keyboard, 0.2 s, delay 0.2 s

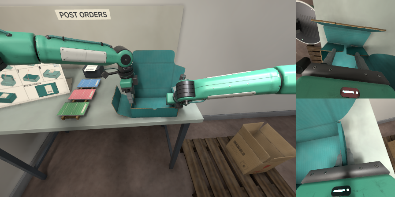R 140 446 473, -1 83 56, 100 0 2, 10. L -83 390 465, 10 100 0, 2 0 100, 64. Base. Head 1 41. Camera 467, 0 66 75, 100 0 0

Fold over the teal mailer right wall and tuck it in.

R> d1 r1 l2 x1 L> r1
